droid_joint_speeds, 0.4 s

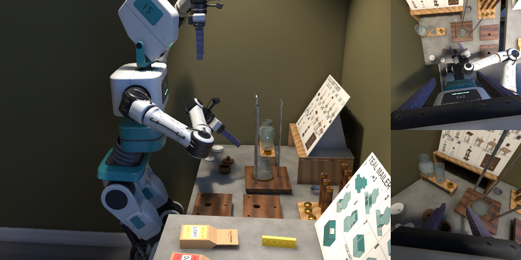R joints 65 27 -82 131 -154 91 74, 447 -6 882, 67 25 -70, 36 -93 1, 64. L joints 156 5 -104 66 -26 111 -115, 303 4 1278, 0 0 -100, 0 -100 0, 128. Torso joints 308. Base. Camera 373 -1701 1555, -6 94 -34, 100 5 -3

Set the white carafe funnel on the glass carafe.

[0.05, -0.20, -0.17, -0.40, 0.37, -1.03, -0.97, 0.31, 0.00, 0.00, 0.00, 0.00, 0.00, 0.00, 0.00, 0.00, 0.000, 0.000, 0.000, 0.000]
